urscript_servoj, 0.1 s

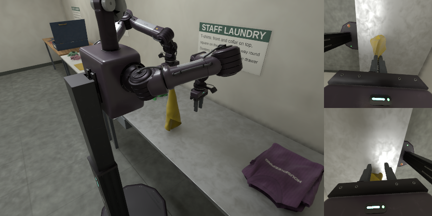R joints 111 40 -117 111 -72 10 58, 447 -169 1115, 0 0 -100, -98 -19 0, 37. L joints 125 24 -115 108 -70 27 81, 445 77 1205, 0 0 -100, 100 -1 0, 2. Torso joints 902. Base. Camera -244 -774 1693, 49 69 -54, 80 -60 -4
servoj([1.9406, 0.6927, -2.0394, 1.9352, -1.2624, 0.1831, 1.0148]) # right
rq_move(168) # right
servoj([2.1857, 0.4195, -2.0155, 1.8882, -1.2299, 0.4659, 1.4154]) # left
rq_move(250) # left
set_torso([0.902])
set_base([0.000, 0.000, 0.0000])

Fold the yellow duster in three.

rq_move(246) # left
set_base([0.000, 0.000, 0.0005])
